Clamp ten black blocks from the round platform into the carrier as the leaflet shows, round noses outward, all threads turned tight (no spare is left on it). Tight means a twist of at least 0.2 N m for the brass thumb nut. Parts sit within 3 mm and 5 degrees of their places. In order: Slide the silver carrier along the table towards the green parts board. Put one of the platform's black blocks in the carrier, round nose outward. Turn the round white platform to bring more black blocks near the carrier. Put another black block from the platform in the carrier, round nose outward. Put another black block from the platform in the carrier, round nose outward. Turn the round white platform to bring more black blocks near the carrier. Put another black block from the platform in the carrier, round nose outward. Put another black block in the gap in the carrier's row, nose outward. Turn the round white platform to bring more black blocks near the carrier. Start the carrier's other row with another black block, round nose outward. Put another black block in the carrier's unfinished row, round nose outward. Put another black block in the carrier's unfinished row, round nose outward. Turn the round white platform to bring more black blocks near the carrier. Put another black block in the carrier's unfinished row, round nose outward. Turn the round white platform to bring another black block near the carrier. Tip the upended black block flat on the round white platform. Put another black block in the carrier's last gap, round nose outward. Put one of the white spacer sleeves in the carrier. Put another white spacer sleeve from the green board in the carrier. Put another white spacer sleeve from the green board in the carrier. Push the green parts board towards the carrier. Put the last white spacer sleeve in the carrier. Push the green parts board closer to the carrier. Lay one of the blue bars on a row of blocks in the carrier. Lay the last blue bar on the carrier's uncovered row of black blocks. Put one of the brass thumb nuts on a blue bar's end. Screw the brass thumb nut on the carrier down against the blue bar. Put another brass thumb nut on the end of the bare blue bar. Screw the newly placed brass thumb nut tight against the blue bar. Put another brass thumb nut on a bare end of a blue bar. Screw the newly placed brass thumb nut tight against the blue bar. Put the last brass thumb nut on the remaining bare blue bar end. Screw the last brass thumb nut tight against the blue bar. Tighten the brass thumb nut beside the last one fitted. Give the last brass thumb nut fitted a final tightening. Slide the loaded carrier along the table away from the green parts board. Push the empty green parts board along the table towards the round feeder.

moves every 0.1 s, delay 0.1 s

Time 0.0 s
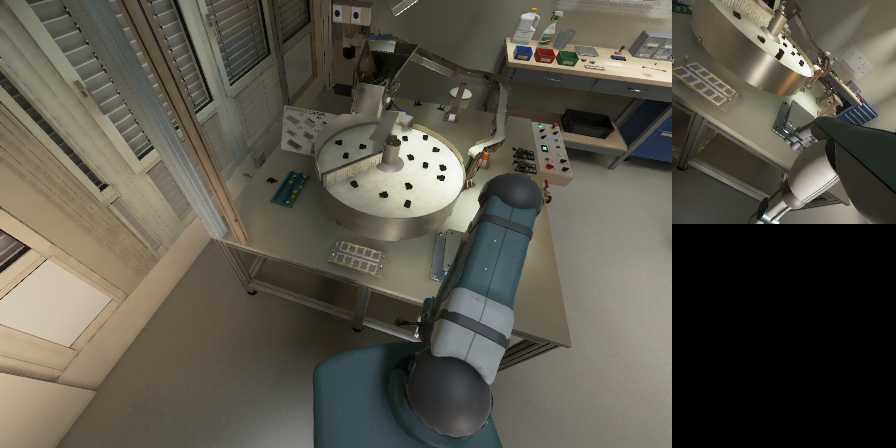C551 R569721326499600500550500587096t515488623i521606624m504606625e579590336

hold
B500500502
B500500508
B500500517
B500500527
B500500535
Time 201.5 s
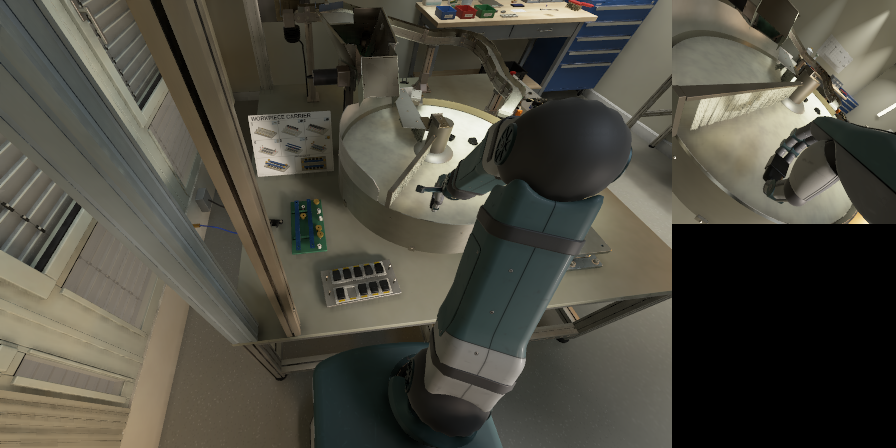C551 R575654392499600506534495594034t516523625i524572625m506572625e551539303

R454508471499492501500
R455514472498491501500
R456520473498491501500
R458526475499491501500
R461532476499491501500t500510498
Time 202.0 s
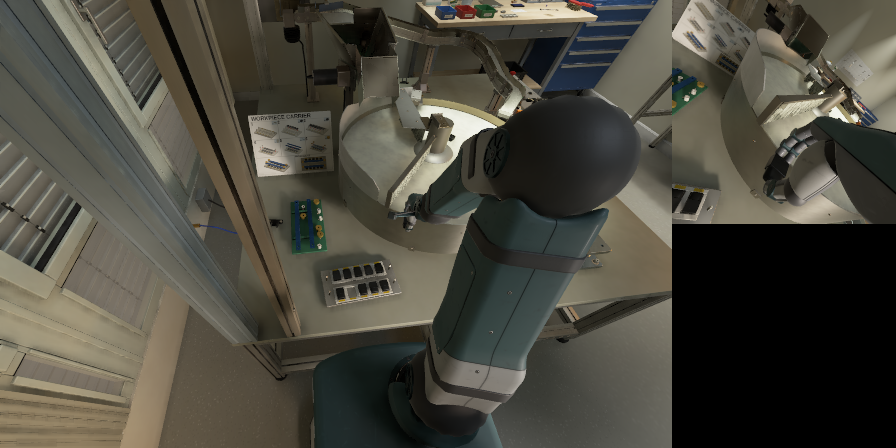C551 R552659377497600504520497598034t516523625i524572625m506572625e543535296

R464536478499491500500
R467539479499492500500
R469541480499492501500
R470543481500492501500
R470543482500492501500
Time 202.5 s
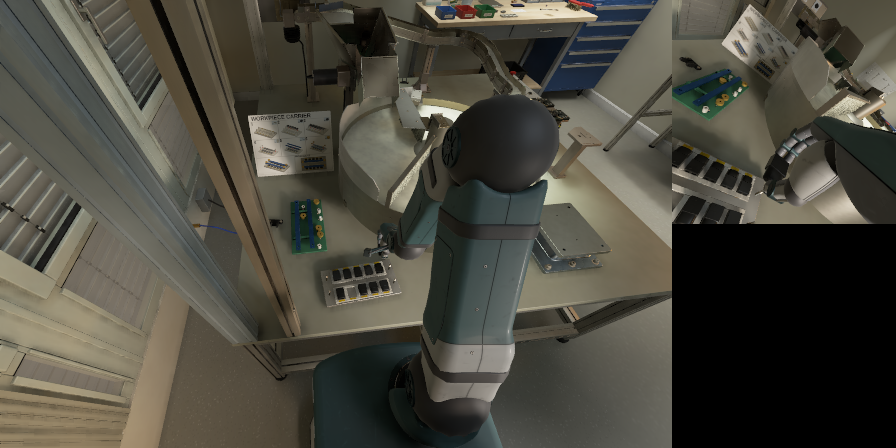C551 R534678365497600502504498600034t515523624i524571625m506572625e538542310

R471543482499492500500
R471543482499491500500
R472543481500491500500
R475542483500492501500
R479539486500493501500
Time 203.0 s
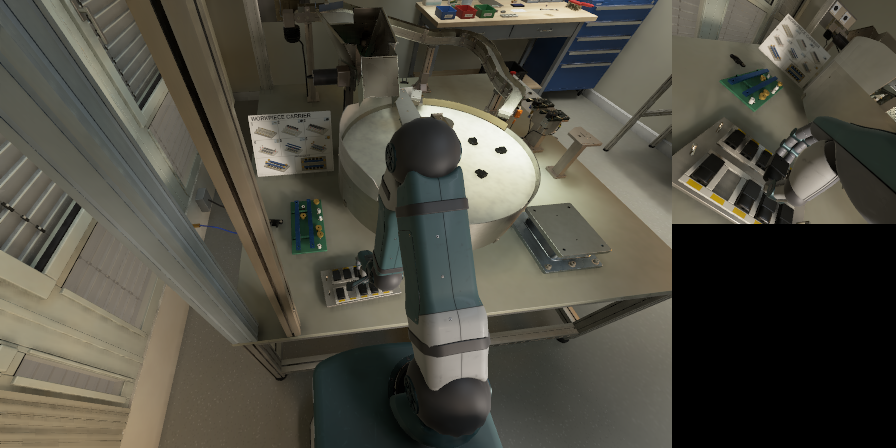C551 R520701355497600501488499599034t515523624i524571625m506572625e528561331

R486533491
R493524496500498500500
R497513499
hold
R500500500
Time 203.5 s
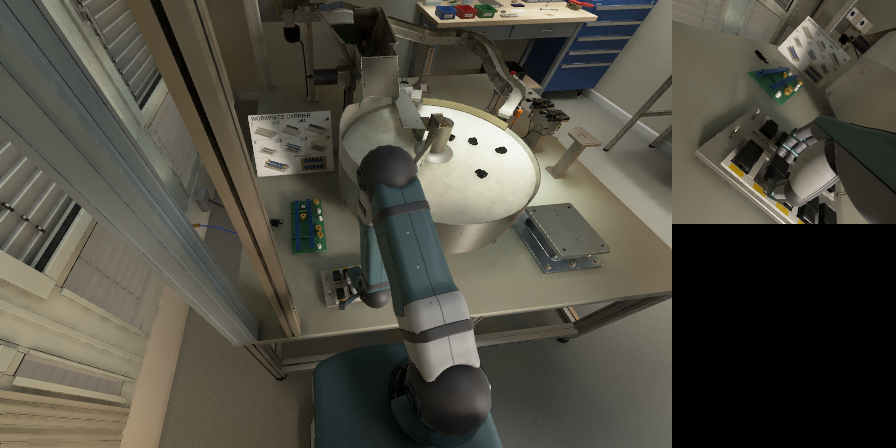C551 R514716351496600500481499598034t515523624i524571625m506572625e521578340

hold
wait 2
R500501499500501501500
R499503499
R499505499499501501500
R499504500
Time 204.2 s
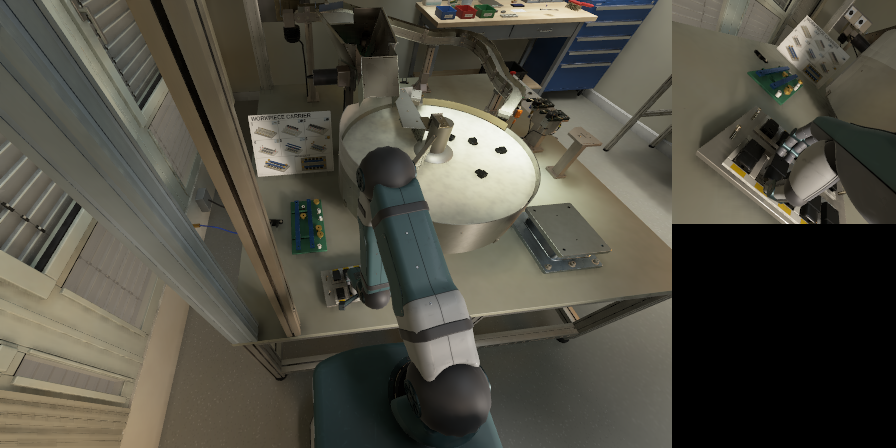C551 R513717351496600500482499598034t515523624i524571625m506572625e520578340

R500503500
R502502500
hold
R502501501500501500500
hold
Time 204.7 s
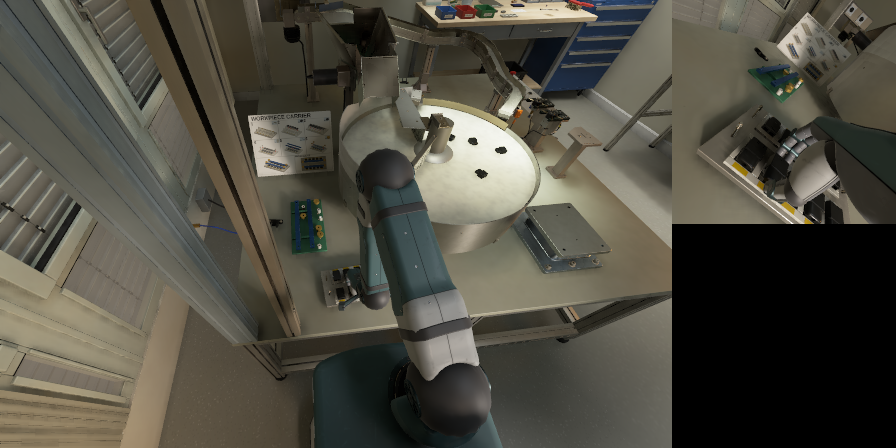C551 R513719351495600500483499599034t515523624i524571625m506572625e520580341

R501501501
R500501501
R500501500
R500501500
R500501500
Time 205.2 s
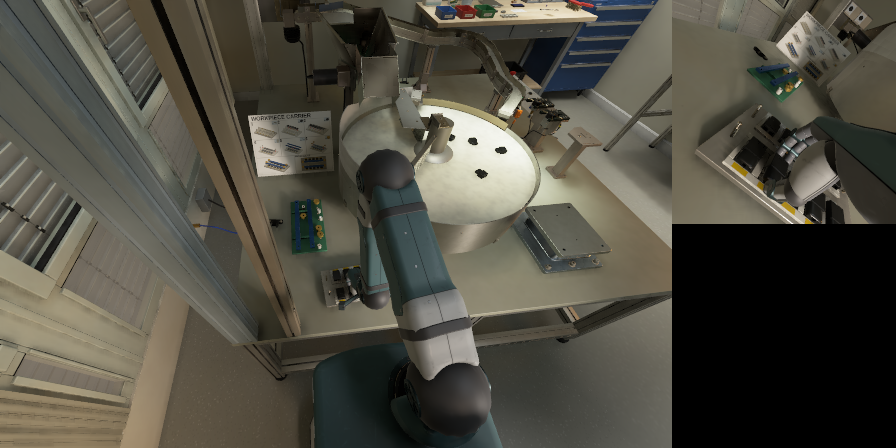C551 R514719352495600500484499599034t515523624i524571625m506572625e521580341

hold
hold
R500500500t500505499i499498500m500498499
R500499500t501500500i500499500m500499500
Rt500498500i500502500m500502500
R500497500t500496500i500504500m500504500
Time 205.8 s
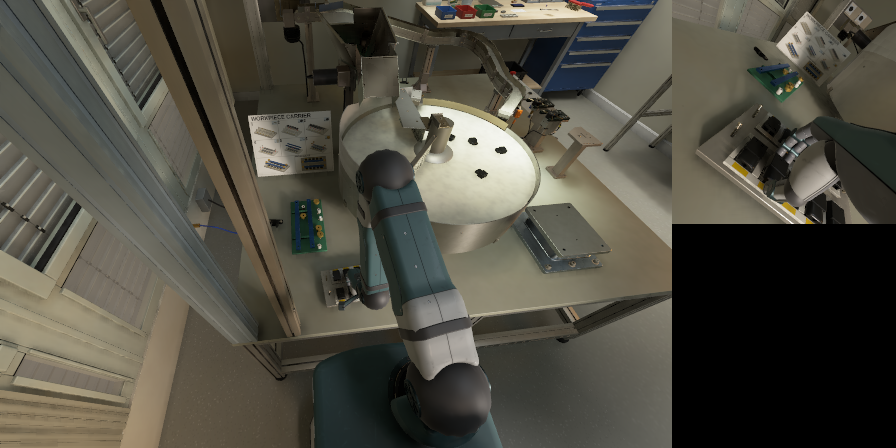C551 R513719352495600500484499599035t515522625i524572625m506572625e521580341

R500488501t500494500i500507500m500507500
R499480503i500505500m500505500
R496480512501499500500t500497500i500502500m500502500
R492485523500498499500
R487492535500498499500
